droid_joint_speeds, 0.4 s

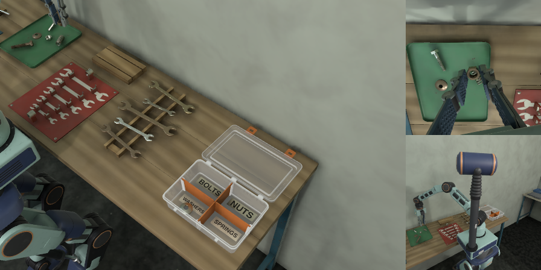R joints -25 51 18 74 -17 57 29, 527 352 886, 1 1 -100, 29 -96 0, 26. Torso joints 348. Base. Camera -140 -866 1851, 48 40 -79, 64 -77 0

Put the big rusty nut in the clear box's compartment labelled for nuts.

[0.38, -0.47, 0.01, 0.66, 0.09, -0.19, -0.21, 1.00, 0.000, 0.000, 0.000, 0.000]
